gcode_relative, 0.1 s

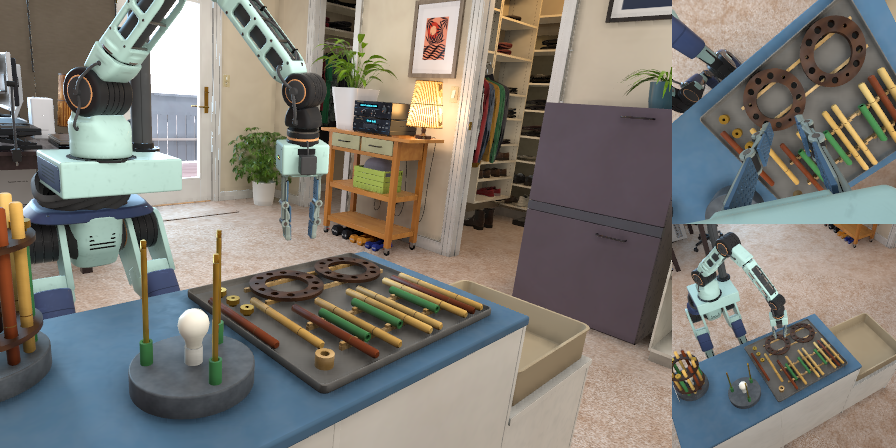R 464 254 860, -6 8 -99, 39 92 5, 41. Base. Camera 1232 -363 1131, -71 66 -25, 67 74 7

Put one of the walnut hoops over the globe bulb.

G91 G1 X-5.6 Y17.8 Z-16.1 A-1.1 B-1.1 C2.4 S41.1
